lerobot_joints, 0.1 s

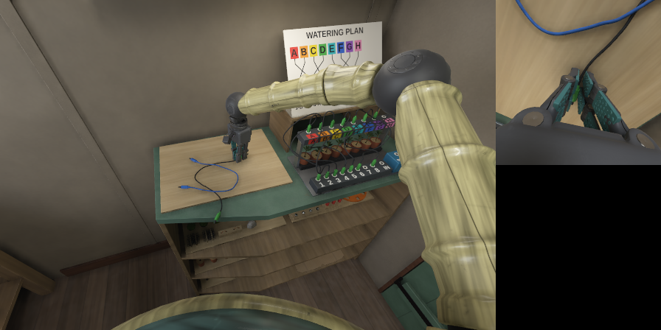R joints 106 1 56 76 117 63 -74, 793 182 907, -1 0 -100, 67 75 0, 10. Torso joints 668. Base. Camera 130 16 1520, 70 14 -70, 20 -98 0
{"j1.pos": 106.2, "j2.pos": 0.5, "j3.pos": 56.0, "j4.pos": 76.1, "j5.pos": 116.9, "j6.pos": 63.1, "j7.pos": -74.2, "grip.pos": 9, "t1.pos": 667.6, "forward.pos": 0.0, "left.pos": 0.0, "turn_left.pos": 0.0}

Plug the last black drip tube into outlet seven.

{"j1.pos": 107.4, "j2.pos": 1.2, "j3.pos": 56.6, "j4.pos": 77.6, "j5.pos": 117.3, "j6.pos": 62.6, "j7.pos": -72.2, "grip.pos": 0, "t1.pos": 667.8, "forward.pos": 0.0, "left.pos": 0.0, "turn_left.pos": 0.0}
